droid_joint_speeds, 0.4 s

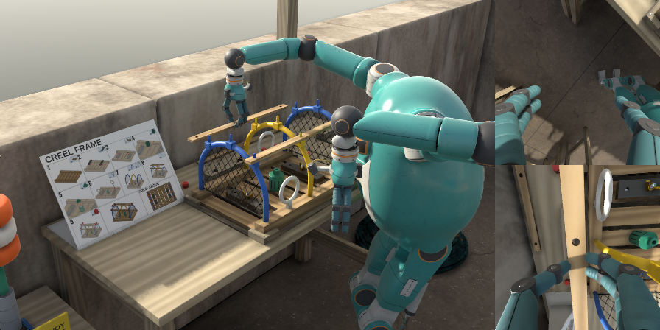R joints 97 69 -80 81 101 -88 -103, 537 -319 210, 1 -1 -100, -72 70 -1, 19, tips 0 -18 144, 12 18 146, -12 18 146. L joints 85 122 -65 130 -66 88 -69, 269 414 265, 0 1 -100, -16 -99 -1, 110, tips 0 65 145, 12 -63 146, -12 -63 147. Torso joints 477. Base. Camera 491 1551 955, 0 -90 -44, -100 0 0

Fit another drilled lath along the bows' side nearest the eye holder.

[0.39, -0.07, 0.11, 0.23, 0.20, -0.34, 0.46, 0.97, 0.000, 0.000, 0.000, 0.000, 0.000, 0.000, 0.000, 0.000, 0.000, 0.00, 0.01, 0.00, 0.00, 0.00, 0.00, 0.00, 0.13, 0.000, 0.000, 0.000, 0.000, 0.000, 0.000, 0.000, 0.000, 0.000, -0.001, 0.000, 0.000, 0.000]
